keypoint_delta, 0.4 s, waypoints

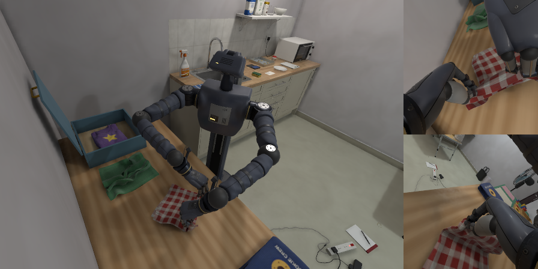R 66 789 560, 15 99 -6, 92 -16 -35, 0, tips 13 43 124, 21 47 124, 5 54 127, -12 47 122, -27 49 109. L 18 788 419, 5 100 -1, 99 -5 -16, 0, tips 16 -37 125, 21 -49 125, 8 -49 125, -12 -47 122, -28 -49 109. Base. Camera 1690, 5 62 78, 100 -9 0

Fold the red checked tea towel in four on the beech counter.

R477500507508499499508498499t509541474i497479488m500484492r500500500l500501500 L480500506503499500503500500t506457474i498523488m497510494r500500500l500499500 B500500500
